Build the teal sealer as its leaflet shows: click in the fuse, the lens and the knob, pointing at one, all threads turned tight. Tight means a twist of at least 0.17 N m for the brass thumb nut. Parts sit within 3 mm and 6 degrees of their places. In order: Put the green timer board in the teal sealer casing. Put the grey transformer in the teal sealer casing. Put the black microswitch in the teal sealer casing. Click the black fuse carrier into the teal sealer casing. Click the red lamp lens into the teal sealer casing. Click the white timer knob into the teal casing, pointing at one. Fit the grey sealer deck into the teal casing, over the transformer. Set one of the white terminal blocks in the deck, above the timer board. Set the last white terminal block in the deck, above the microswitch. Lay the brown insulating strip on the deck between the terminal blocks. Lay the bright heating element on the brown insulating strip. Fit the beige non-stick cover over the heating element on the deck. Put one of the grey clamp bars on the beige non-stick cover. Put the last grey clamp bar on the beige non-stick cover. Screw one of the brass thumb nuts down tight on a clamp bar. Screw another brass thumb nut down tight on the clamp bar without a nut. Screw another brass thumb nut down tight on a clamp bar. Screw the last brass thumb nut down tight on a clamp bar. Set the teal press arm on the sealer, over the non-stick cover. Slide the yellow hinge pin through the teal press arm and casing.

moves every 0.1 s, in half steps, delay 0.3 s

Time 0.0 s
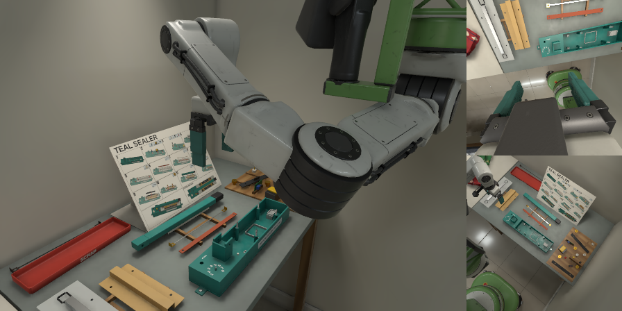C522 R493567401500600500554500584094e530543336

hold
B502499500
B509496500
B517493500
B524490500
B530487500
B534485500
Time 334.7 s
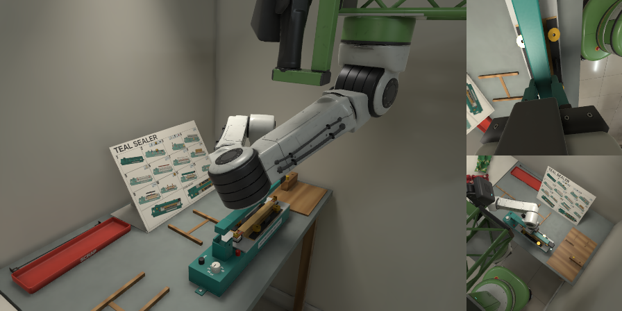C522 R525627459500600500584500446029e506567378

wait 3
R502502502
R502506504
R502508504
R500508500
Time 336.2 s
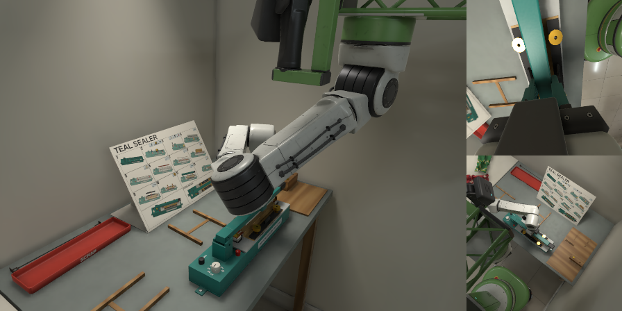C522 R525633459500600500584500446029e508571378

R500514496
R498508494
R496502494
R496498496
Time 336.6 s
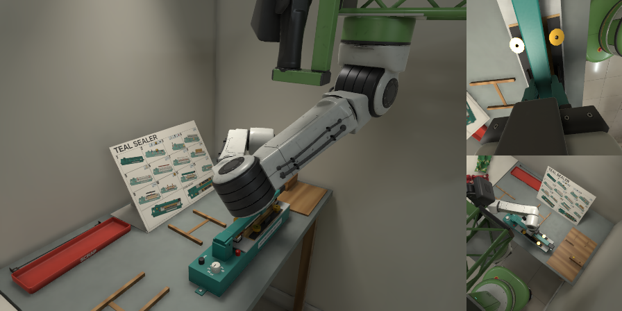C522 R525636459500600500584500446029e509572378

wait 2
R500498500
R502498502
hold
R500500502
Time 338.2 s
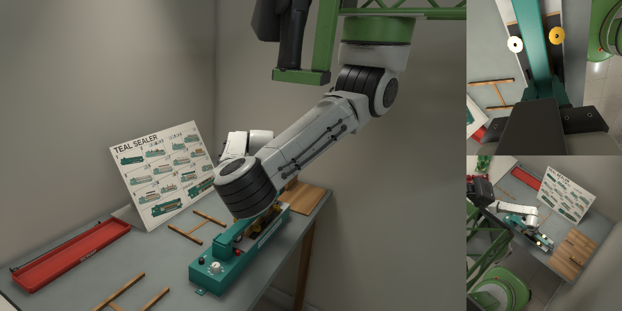C522 R525637459500600500584500446036e509572378

hold
hold
hold
hold
hold
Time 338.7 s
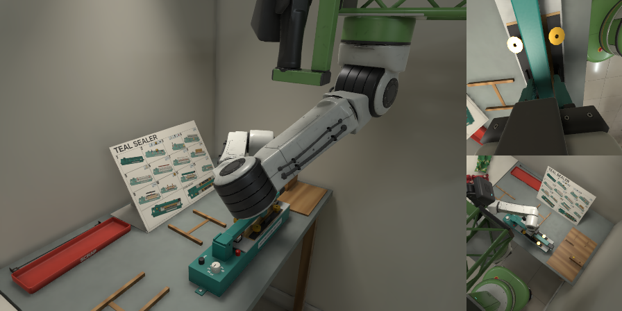C522 R525637459500600500584500446037e509572378

R500488500
R500474500
R500448500
R506432506500500500488
R518442537
R534466570
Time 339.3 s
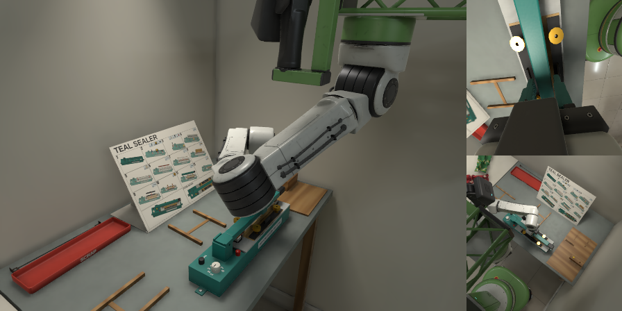C522 R525634459500600500584500446037e509571378

R545486591
R549496595e452506637
R549500595e460496640
R547498595
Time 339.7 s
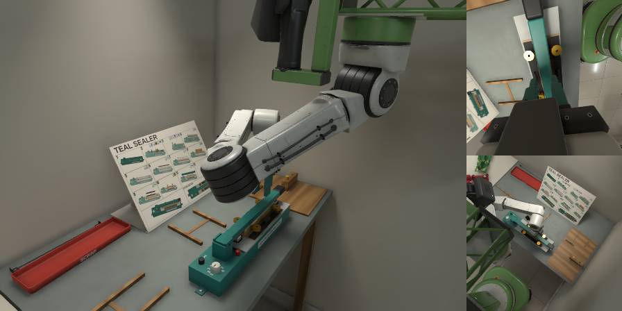C522 R529623469500600500584500446025e502570388

R547500595
R547500595e499498626
R547500595e501480626
R547498595e511484621
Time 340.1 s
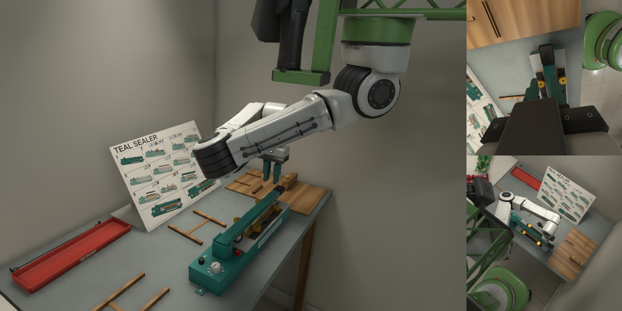C522 R539623489500600500584500446025e494572417

R547498595e524496612
R547500595
R547500595
R545502595
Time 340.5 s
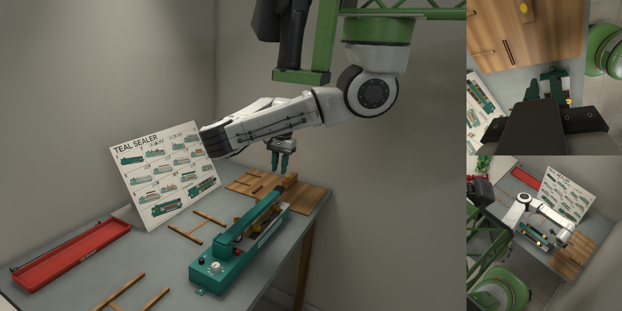C522 R549623509500600499584500446025e495571444

R541512589
R536524574
R521540545e528510534
R509550519e516516509
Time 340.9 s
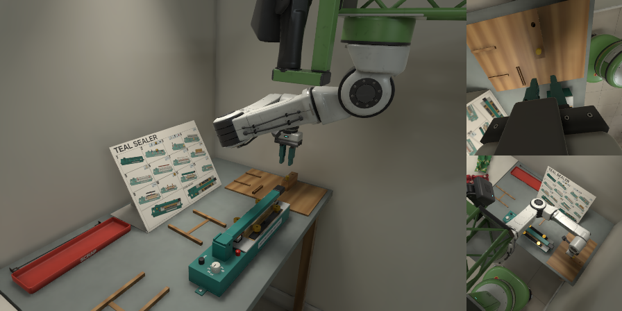C522 R559624530500600499584500446025e503571466

R500544502
R498528500
hold
hold
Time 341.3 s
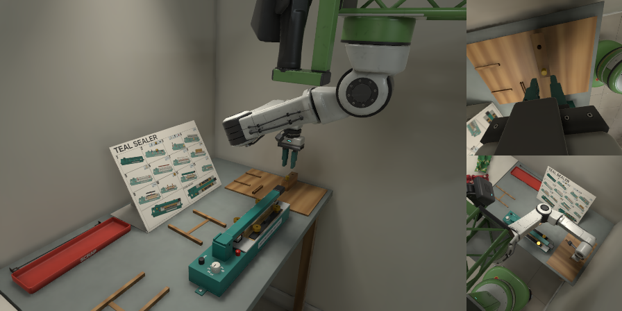C522 R563632538500600500584500446025e510573475

R500500498
hold
hold
hold
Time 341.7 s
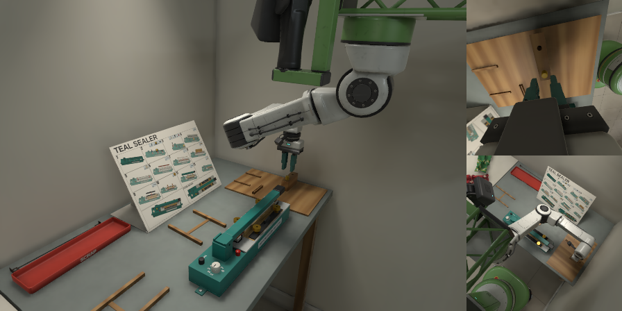C522 R562635538500600500584500446025e510575474

R502508500
R502516500
R502524500
R500528500
R500530500
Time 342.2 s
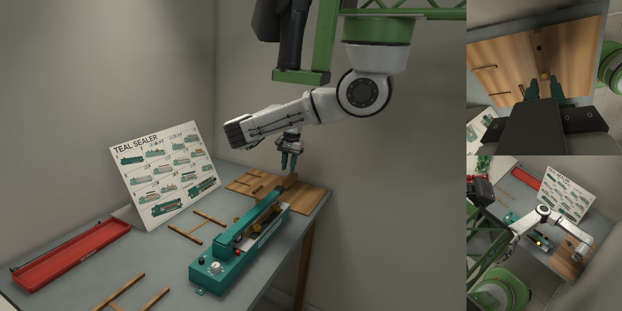C522 R563636538500600500584500446025e510575474

R500528500
R500524500
R498518500500500500474
hold
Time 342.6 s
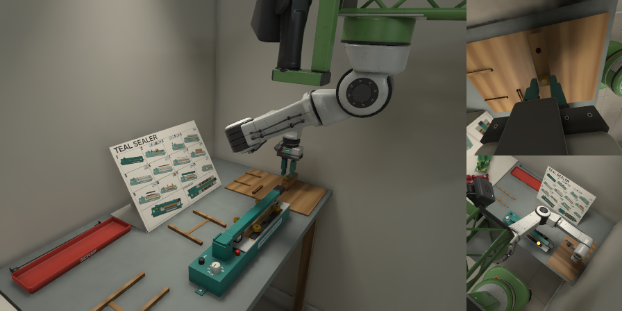C522 R563642538500600500584500446025e511578473

hold
hold
hold
hold
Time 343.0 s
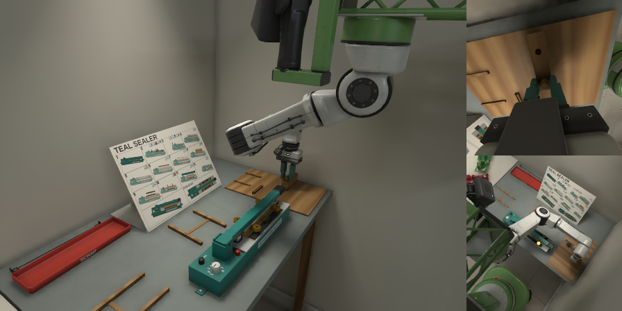C522 R562645538500600500584500446025e512580472

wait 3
R502490500
R502478498
R500460498
R498448500e487472509
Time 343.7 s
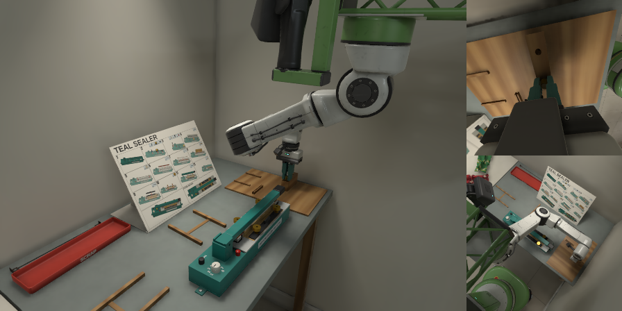C522 R562645538500600500584500446013e512580472

R500444500e487468511
R502448500
R502462500
R500476500
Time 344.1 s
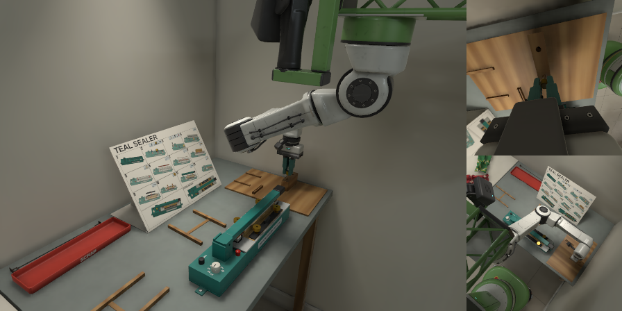C522 R563638538500600500584500446013e511576473

hold
R500496500
hold
hold
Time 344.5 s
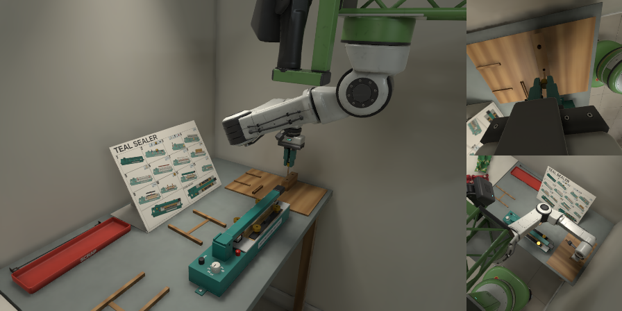C522 R563629538500600500584500446013e509572475

B498500500
B491500500
B481500500
B471500500
B463500500
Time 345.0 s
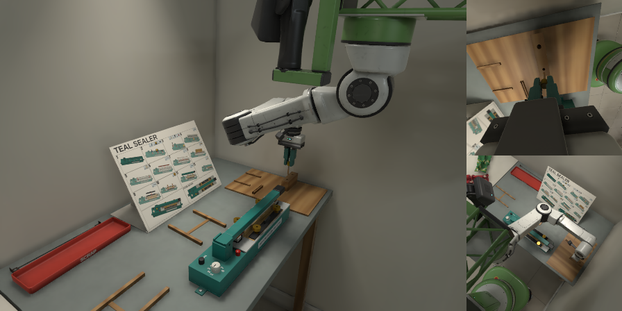C522 R563629537500600500584500446013e509572474

B455500499
B447500499
B440500500
B436500500
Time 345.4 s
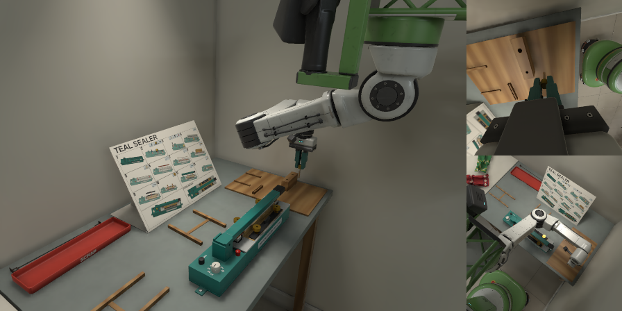C522 R575629530500600500584500446013e520572468

B434500500
B433500499
B433500499
B434500500
